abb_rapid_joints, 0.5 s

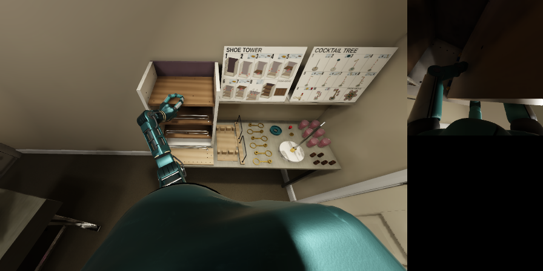R joints -6 33 79 -45 -79 56, 689 -142 432, 59 -80 9, -8 6 100, 7, tips 0 -23 152, 5 3 147, -5 3 149. Torso joints 816. Base. Head -23 56. Camera 93 -27 931, 52 -22 -83, -39 -92 0
MoveAbsJ [-5.7,33.1,78.7,-45.2,-79.1,55.5], vmax, fine, tool0;
g_MoveTo 6.7;
Set_thumb [0.0,-23.4,151.9];
Set_index [5.0,2.9,146.8];
Set_middle [-5.0,2.9,149.0];
Set_torso [816.1];
Set_base [0.0,0.0,0.0];
Set_head [-23.0,55.9];

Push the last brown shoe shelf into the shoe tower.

MoveAbsJ [-5.6,33.2,78.8,-44.7,-79.9,54.9], vmax, fine, tool0;
g_MoveTo 0.0;
Set_thumb [0.0,-18.9,150.4];
Set_index [1.1,0.4,144.8];
Set_middle [-0.5,-0.1,146.1];
Set_base [0.1,0.0,0.0];
